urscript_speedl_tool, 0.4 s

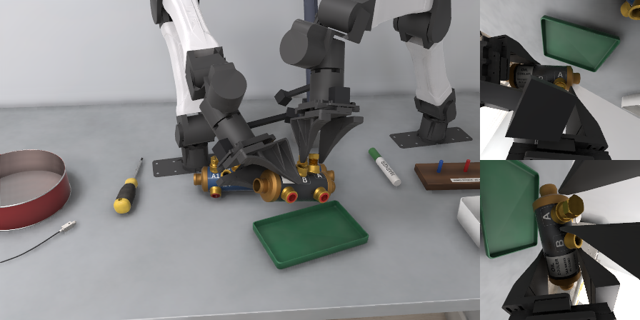R 82 499 670, 50 56 -65, 46 -82 -35, 53. L 128 475 722, -3 83 -56, 93 23 29, 34. Camera 636, 0 55 83, 100 0 0

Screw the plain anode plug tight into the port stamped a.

speedl(in_tool([0.000, 0.000, 0.000, 0.00, 0.00, 0.00]), a=5) # right
rq_move(111) # right
speedl(in_tool([-0.009, 0.002, -0.008, 0.02, 0.01, -1.62]), a=5) # left
rq_move(231) # left
